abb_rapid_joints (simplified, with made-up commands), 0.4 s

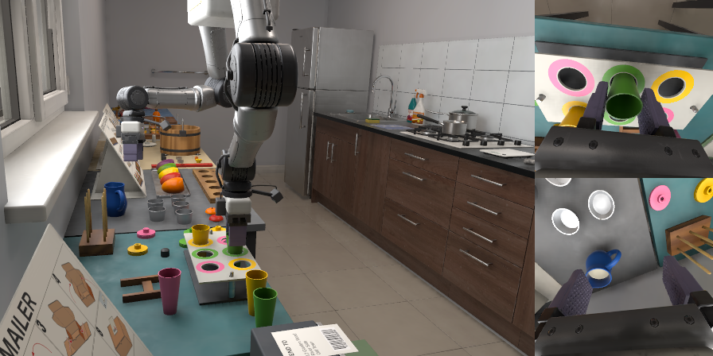R joints -20 18 -19 117 17 -87 35, 244 -183 985, 1 15 -99, 18 97 15, 94. L joints 3 47 -97 104 -2 -57 90, 26 235 872, 0 0 -100, 9 100 0, 41. Torso joints 667. Base. Camera 265 1199 1262, -30 -92 -24, -95 30 4
T_ROB_R: MoveAbsJ [-20.2,18.0,-19.1,116.9,16.8,-87.2,34.8], v10, fine, tool0;
T_ROB_R: g_MoveTo 94.0;
T_ROB_L: MoveAbsJ [3.1,47.5,-96.6,104.3,-2.3,-56.9,90.3], v10, fine, tool0;
T_ROB_L: g_MoveTo 41.1;
Set_torso [667.1];
Set_base [0.0,0.0,0.0];

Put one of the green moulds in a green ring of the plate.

T_ROB_L: MoveAbsJ [3.0,46.9,-96.4,103.2,-2.2,-56.3,90.2], v20, fine, tool0;
T_ROB_L: g_MoveTo 54.1;
Set_base [0.1,0.1,0.0];
